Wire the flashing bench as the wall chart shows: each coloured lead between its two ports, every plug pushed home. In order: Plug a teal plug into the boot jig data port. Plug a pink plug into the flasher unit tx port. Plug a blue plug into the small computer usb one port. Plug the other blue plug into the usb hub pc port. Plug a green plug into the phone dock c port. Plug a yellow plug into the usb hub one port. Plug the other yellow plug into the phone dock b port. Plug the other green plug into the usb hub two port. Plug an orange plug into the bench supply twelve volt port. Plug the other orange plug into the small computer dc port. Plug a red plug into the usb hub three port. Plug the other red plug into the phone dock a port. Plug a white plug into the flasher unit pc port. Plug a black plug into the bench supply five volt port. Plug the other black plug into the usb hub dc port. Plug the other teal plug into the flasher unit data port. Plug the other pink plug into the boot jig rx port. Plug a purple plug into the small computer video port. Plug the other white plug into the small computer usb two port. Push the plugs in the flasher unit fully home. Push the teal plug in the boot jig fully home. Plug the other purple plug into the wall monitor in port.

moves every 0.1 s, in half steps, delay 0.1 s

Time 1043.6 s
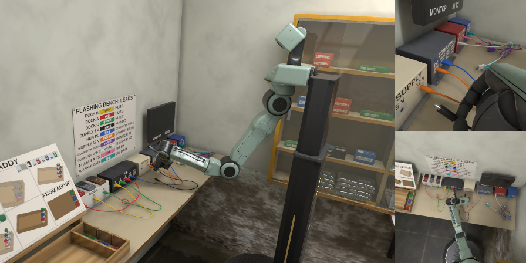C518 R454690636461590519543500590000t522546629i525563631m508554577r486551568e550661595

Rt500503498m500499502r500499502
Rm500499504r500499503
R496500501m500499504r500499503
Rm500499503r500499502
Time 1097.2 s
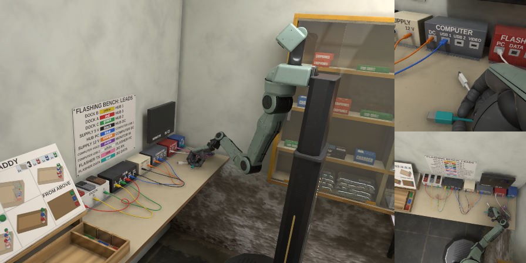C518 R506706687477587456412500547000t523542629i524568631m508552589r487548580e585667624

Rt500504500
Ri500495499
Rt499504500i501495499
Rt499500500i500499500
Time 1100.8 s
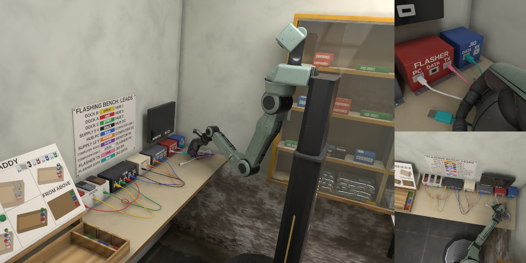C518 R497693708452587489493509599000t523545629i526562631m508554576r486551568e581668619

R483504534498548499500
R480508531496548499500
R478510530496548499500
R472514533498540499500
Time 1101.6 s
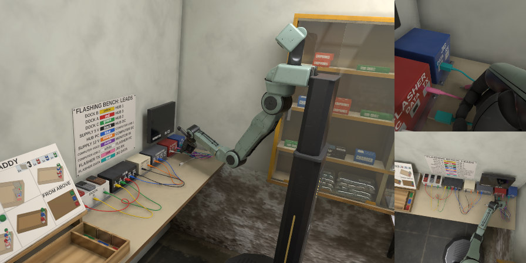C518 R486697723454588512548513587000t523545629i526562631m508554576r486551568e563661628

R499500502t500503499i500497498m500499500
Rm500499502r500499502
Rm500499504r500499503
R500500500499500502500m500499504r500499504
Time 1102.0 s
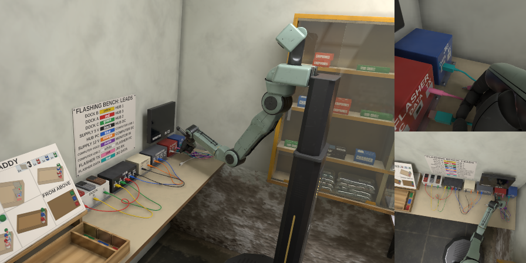C518 R485697724454588513547513587000t523545629i525563631m508553577r486551569e562660629

R493500504494502514500m500500503
R483500507489504526500m500500502
R485498506490502522500
hold
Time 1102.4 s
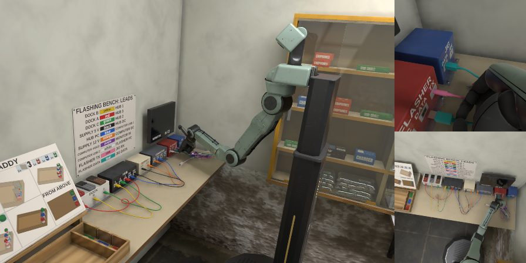C518 R483697724443582509547523585000t523545629i525563631m508553581r486550572e563660630

hold
Rr500499501
Rm500500501
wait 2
R498500501501502502500
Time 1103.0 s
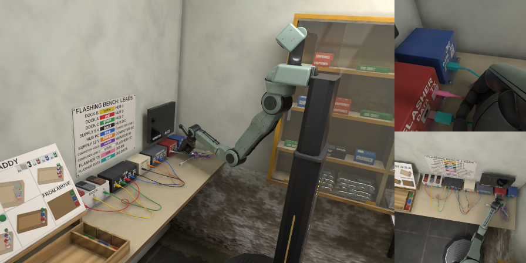C518 R482697724442581508546525585000t523545629i525563631m508553582r486549573e563660631

R494500502501504502500
R489500505501502502500
R488500508
R491500505
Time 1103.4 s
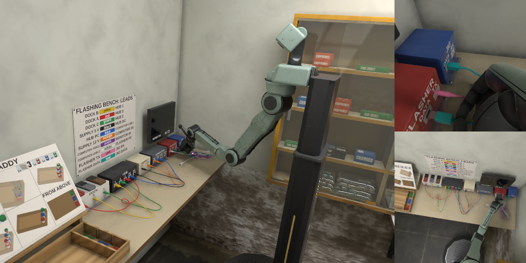C518 R481697725441580509547525584000t523545629i525563631m508553582r486549573e563659631

hold
Rt500504498i501496498m500500499
Rr500501499
R496500501502500499500m500500498
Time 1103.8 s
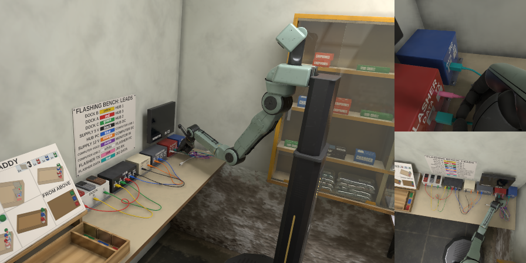C518 R480697725441580509547525584000t522545629i525563631m508553582r486549573e562659632

R493500504507500496500i501495497m500500499
R487500506510500493500m500500501r500500501
R483498505513500494500m500500502
R481498506513500494500t502505498
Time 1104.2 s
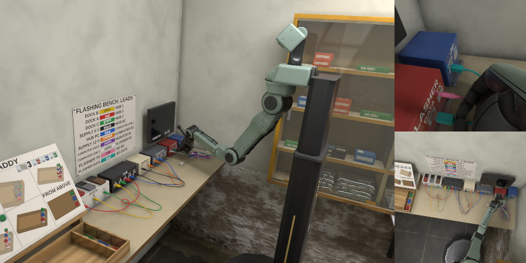C518 R480697726443581513548521585000t521545629i525563631m508553580r486550572e561659631

R483500505513500494500t502506498i501494497
R479498508515498494500m500500499r500500499
R475498507515498494500t502507497i501493496m500500498r500500498
R475498507511500495500
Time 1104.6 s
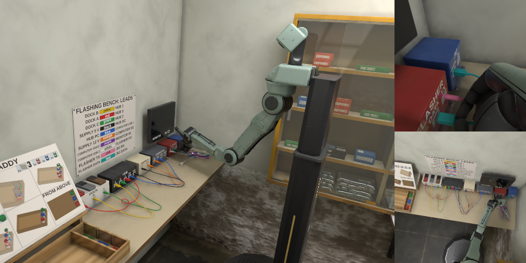C518 R478697727447582521549510587000t521545628i525563631m508553582r486550573e560658630

R479498506508500498500t503508497i502491496m500501498r500501498
hold
Rt503509496i502490495m500501497r500501498
hold
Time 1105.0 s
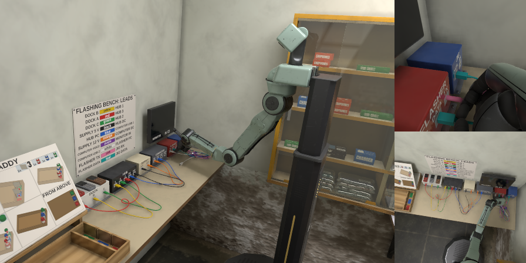C518 R478697727449582525549504587000t521545628i526563631m508554579r486551570e559659629

R481498508
R490500503t502505498i501496497m500499503r500499502
R498500501t501499500i499504499m500498509r500499506
Rt501495501i498509500m499500509r500499506
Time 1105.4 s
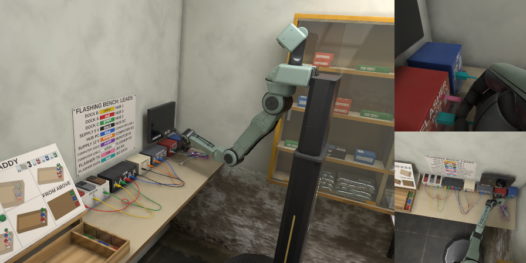C518 R477697727449582525549504587000t521545628i525563631m508554578r486551569e559659628

R499500502t501494501i498509500m499500508r500499507
R500500500t501494501i499508501m500500503r500499505
Ri499506501m500500502r500499504
R502502501i499506501m500500502r500499502
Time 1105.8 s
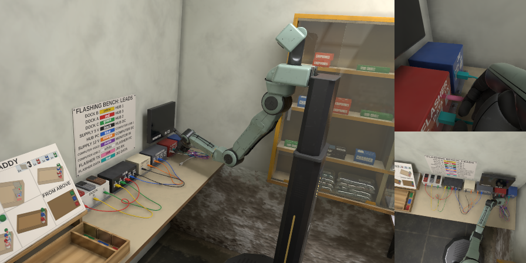C518 R477697727448582525549504587002t522541629i524571630m508553588r486549578e560659628

R503500503t500497500i499509501
Rm500500501
R501500502i499508501
R501498502i499505501
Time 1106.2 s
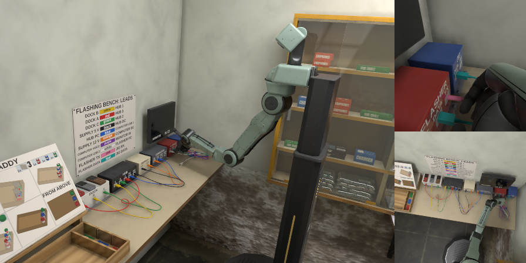C518 R477697727449582526549503587009t522537629i524577630m508553590r486548580e560659628

R504486499
R510470497i499502501
R522454489i500497500
R528452481500494500500i501495500
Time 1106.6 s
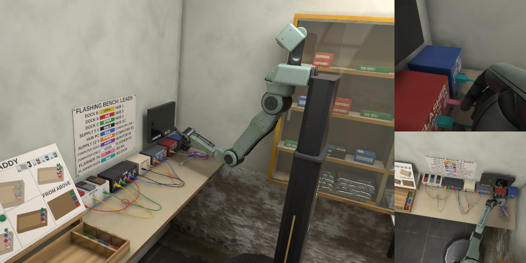C518 R478693727449582526549503587012t522536629i523582631m508553590r486548580e560659628

R524476474499476498500
R517498472499462496500
R514506471499456496500
R512506471499454498500
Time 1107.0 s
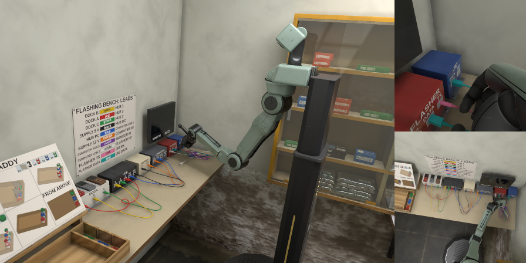C518 R483687722447583517535503594010t522536629i524577631m508553590r486548580e567663625

R512506469500454500500
R514506469501454498500
R514506469501456498500
R512506469499456498500
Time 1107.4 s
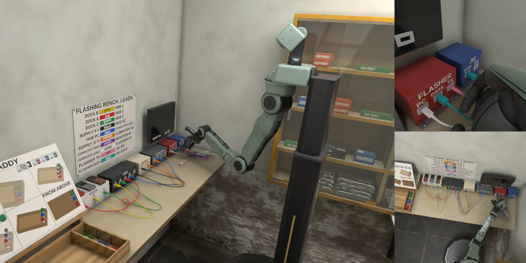C518 R486689714446584499501502600010t522536629i524577631m508553590r486548580e575666622

R512506469499454498500
R512506471501454498500
R512508471502454499500
R510512472500456500500
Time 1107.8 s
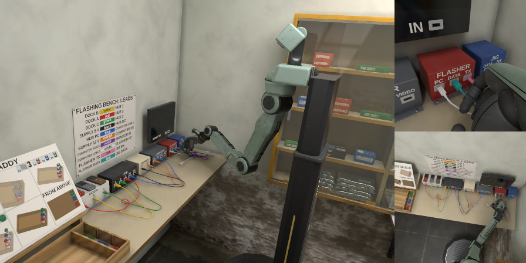C518 R489690707451585482467501594010t522536629i524577631m508553590r486548580e579667622

R509518474499456498500
R508522479501454498500
R505530488501454498500
R499528498502460499500
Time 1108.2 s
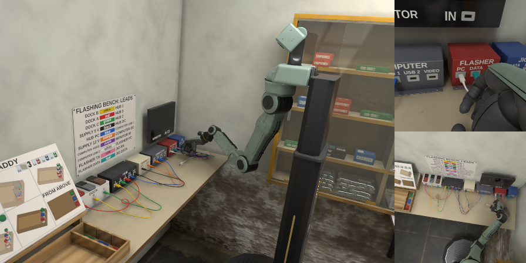C518 R492694700461586468437500578010t522536629i524577631m508553590r486548580e580666626

R501516502500478500500
hold
hold
hold
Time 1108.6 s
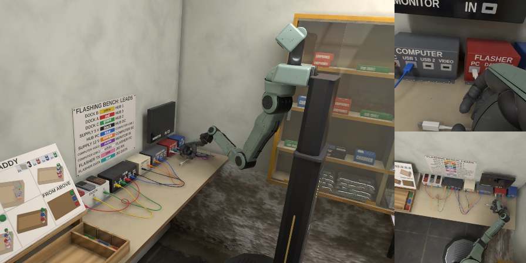C518 R492698700467586462424500565010t522536629i524577631m508553590r486548580e578664631

R484506474507486494500
R469514451512472490500
R469520453508480493500
R480524466
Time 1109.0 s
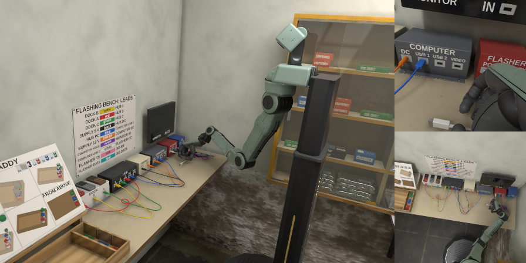C518 R489699695474589463418500557010t522536629i524577631m508553590r486548580e576664630

R490526480500498500500
R495524491
R499516496
R501508498
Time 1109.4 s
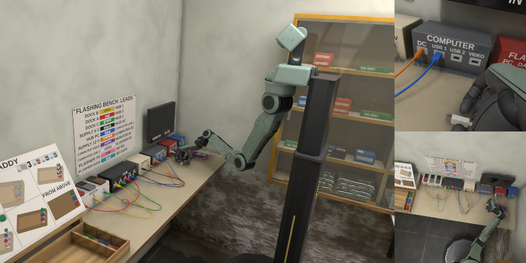C518 R486704690477590463416500554010t522536629i524577631m508553590r486548580e576665628

R507502496
R511498495
R513494494
R513492494
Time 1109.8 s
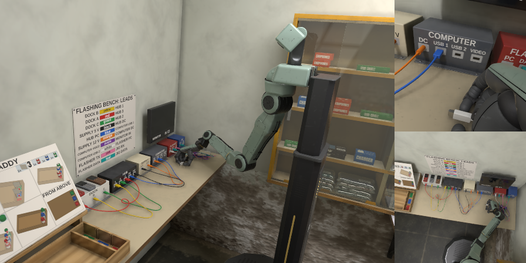C518 R488705689476590463416500554010t522536629i524577631m508553590r486548580e577665626

R512490492
R512490492
R513492494
R515494494
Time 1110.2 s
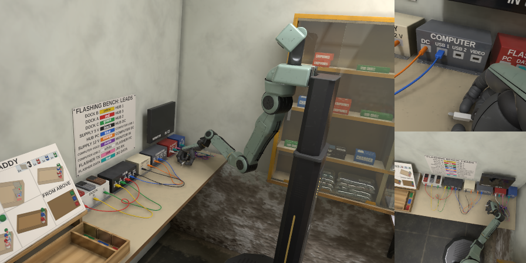C518 R491703687476590463416500554010t522536629i524577631m508553590r486548580e579666624

R512496492
R508496498
R497490524496500501500
R489486547493500504500
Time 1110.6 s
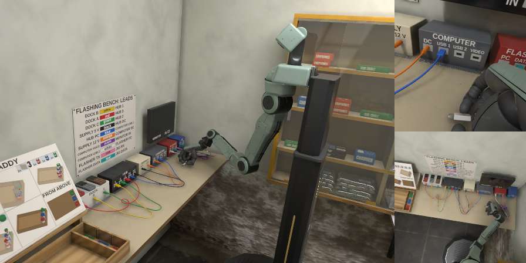C518 R493702686476590463416500554010t522536629i524577631m508553590r486548580e580667623

R495494545491500505500
R505504532493500504500
R508504514497500503500
hold
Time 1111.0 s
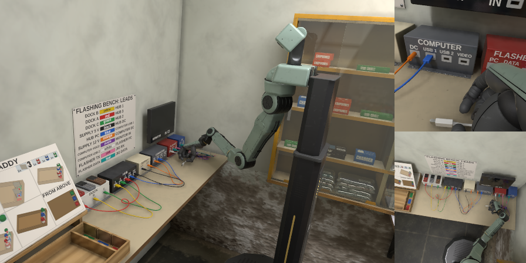C518 R492701695474587458416501554010t522536629i524577631m508553590r486548580e577663632

hold
hold
R504468501500510500500t500499500i500498500
R511438501502522499500t500498499i500499499
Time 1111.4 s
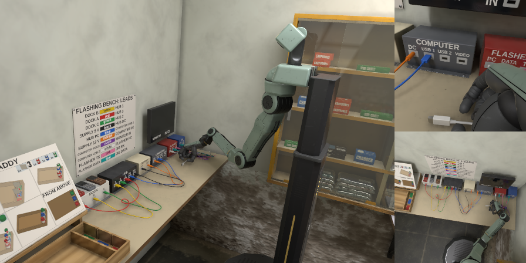C518 R492701695473587458416500554010t522536629i524577631m508553590r486548580e577663632

R523442499502534499500t500501499i500496499m500500499r500500499
R534466500502542499500t500501500i500499500m500499500r501500500
R540484503501544498500t500501500i500499500m500499500r501500500
R545492503501544498500t500504499i500497499m500500498r500500498
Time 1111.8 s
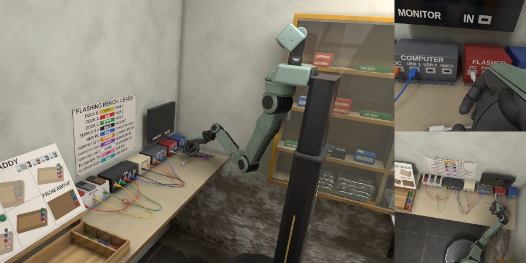C518 R497690696464587467431500572008t522536628i524574630m508552589r487548579e582667624

R547496505501546498500t500501500i500501500m500501500r499500500
R547496505501546498500
R547498503499544498500
R545498503499544498500
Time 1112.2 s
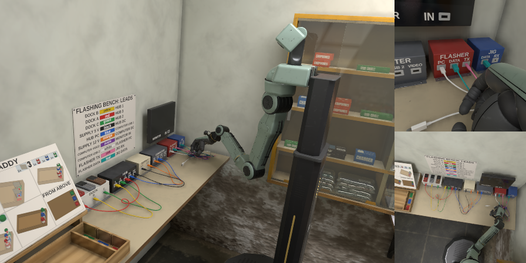C518 R507688698456588481460500592007t522538628i524575630m508553589r486548579e588670613

R545500503501546496500
R545498505501546496500
R545498505501546496500
R547498503501546496500
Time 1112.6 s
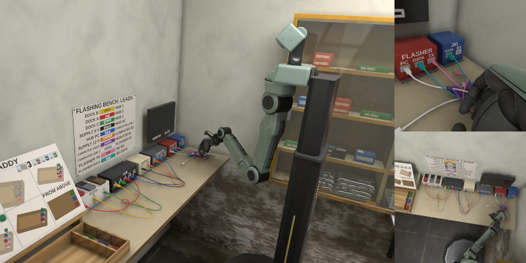C518 R516688700454589496493500600008t522538628i524575630m508553589r486548579e592672605

R545498503499546496500
R543500504499542496500
R526500503499526498500
R509500502499510498500
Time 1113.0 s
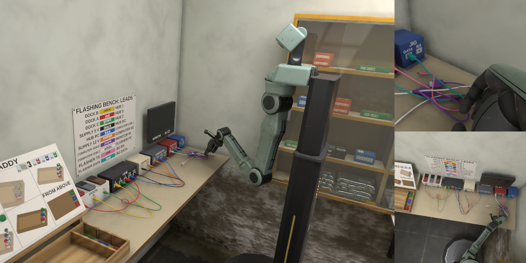C518 R527687701457590511526500596008t522538628i524575630m508553589r486548579e594672601

hold
hold
R479518527500506500500t500501500i500499500
R459536552500512500500
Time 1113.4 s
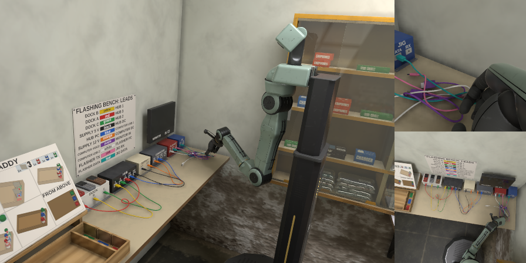C518 R528687702458590513531500595008t522538628i524575630m508553589r486548579e594672601

R453550554499512498500t500503499i500496499m500500497r500500498
R461556543502512499500t500499500i500499500m500499500r501500500
R477546521502508499500t500502499i500498499m500499500r500500499
R493530506t500499501i500501501m500500502r500500501
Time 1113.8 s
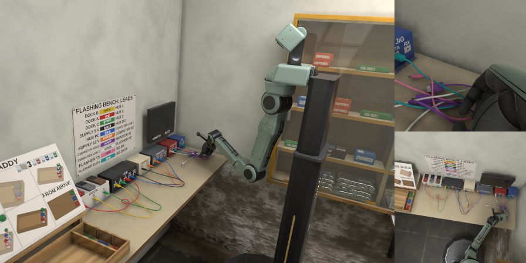C518 R518697712460590517539500592005t522539628i524573630m508553588r486548578e586671609

R502516499r500500501
hold
R500502500
hold
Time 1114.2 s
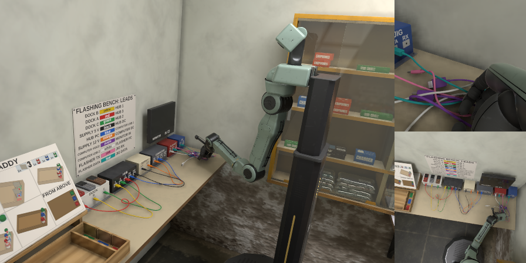C518 R518701713460590517540500592006t522539629i524574631m508552590r487548579e586671609

hold
Rt500504500i500496500
Rt500505500i501495500
Rt500505500i501494500
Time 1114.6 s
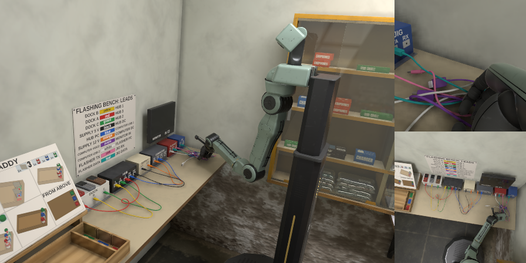C518 R518701713460590518540500592005t522539629i524573631m508553590r487548580e586671609

Rt500503500i501494500
Rt500503500i500495500
Rt500503500i501494500
Rt500504500i501495499
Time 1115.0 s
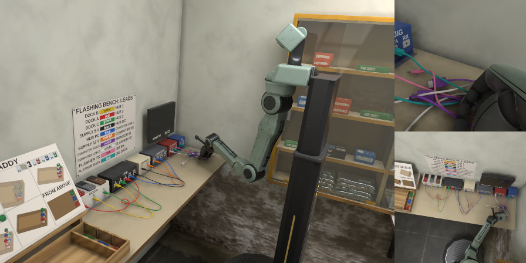C518 R518701713460590518540500592000t522544629i525566631m508553590r487548580e586671609

Rt500505499i501494498
hold
Rt500502498i500497498
Rt500505497i500495497m500500497r500500497
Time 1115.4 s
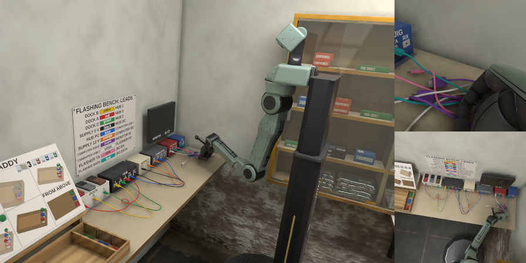C518 R518701713460590518540500592000t522546630i525563632m508553590r487548580e586671609

Rt500506496i501493496m500499496r500500496
hold
Rm500500496r500500497
Rm500500496r500500497
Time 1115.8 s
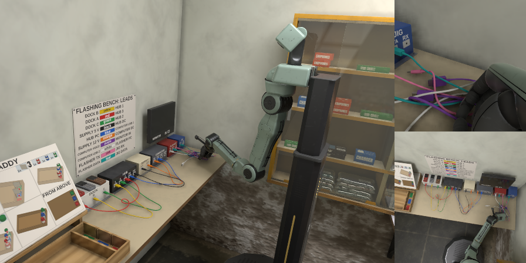C518 R518701713460590518540500592000t522546629i525562631m508552586r487548576e586671609

Rm500500496r500500497
Rm500500496r500501497
R500480500500498500500m500500496r500501497
R501442502500492500500m500500496r500501497
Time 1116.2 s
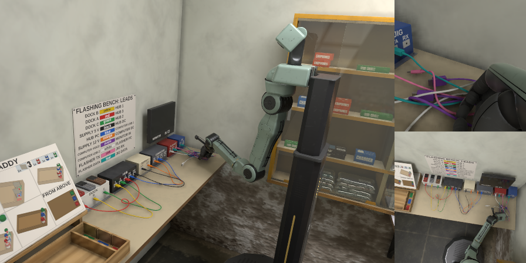C518 R518701713460590518540500592000t522546629i525562631m508552581r487549572e586671609

R503416503500486500500r500501497
R508410506500480500500m500501498
R509410508498478501500r500501498
R509410510498476501500m500502498r499502499
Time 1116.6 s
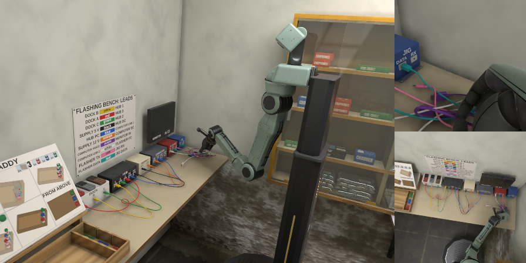C518 R518686713459590514531499595000t522546629i525562631m508552577r487550569e585670612

R511412509501476502500
R511412509501478504500i501495497
R512410511500478508500
R512410511500476513500
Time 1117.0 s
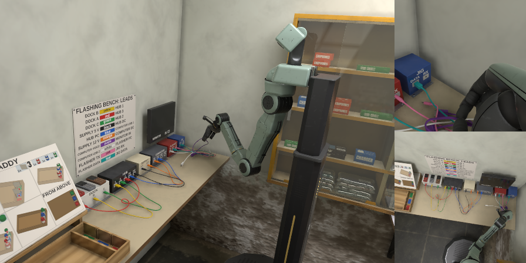C518 R521666715455589507514500599000t522546629i525562631m508554575r486552568e582668621

R511412509501478516500
R511412509500480521500
R508432506499486517500
R505466503498494509500
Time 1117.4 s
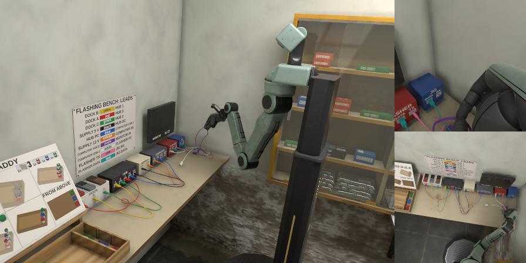C518 R522647717445583499497500600000t522546629i525562631m508554575r486552568e582664633

hold
hold
hold
hold
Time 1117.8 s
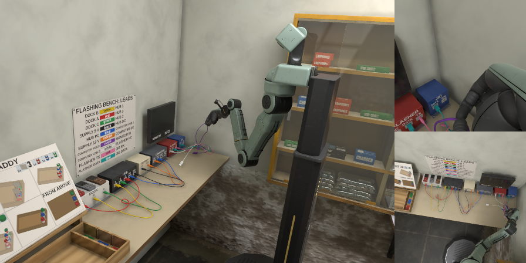C518 R523642717442581496494500600000t522546629i525562631m508554575r486552568e582663636

hold
hold
hold
hold
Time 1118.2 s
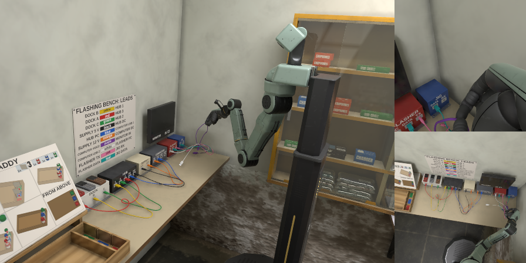C518 R523642717442581496494500600000t522546629i525562631m508554575r486552568e582663636

hold
R503462503501498510500
R506424505500496521500
R507408504499496523500
